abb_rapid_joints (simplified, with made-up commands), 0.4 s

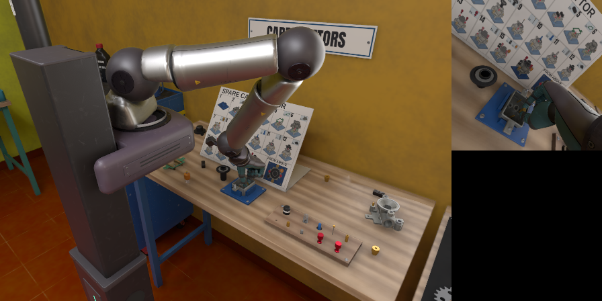R joints 60 82 29 125 -5 -44 -57, 389 -70 44, 0 2 -100, 100 3 0, 0, tips 15 36 124, 16 57 125, 7 44 67, -10 41 60, -22 40 54. Torso joints 913. Base. Camera -316 -592 657, 66 58 -48, 65 -76 -2
MoveAbsJ [60.1,81.7,29.3,124.6,-5.2,-43.7,-57.4], v10, fine, tool0;
g_MoveTo 0.0;
Set_thumb [15.2,36.5,124.3];
Set_index [16.1,56.5,125.3];
Set_middle [6.5,44.0,67.3];
Set_ring [-9.7,41.0,59.8];
Set_little [-21.5,40.4,54.0];
Set_torso [912.8];
Set_base [0.0,0.0,0.0];

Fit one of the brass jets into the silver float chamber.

MoveAbsJ [60.0,82.5,29.0,124.0,-5.7,-43.9,-57.3], v20, fine, tool0;
g_MoveTo 0.4;
Set_thumb [15.5,41.5,122.4];
Set_index [17.0,50.8,123.5];
Set_middle [6.5,43.9,67.0];
Set_ring [-9.8,41.2,59.7];
Set_little [-21.3,40.4,53.8];
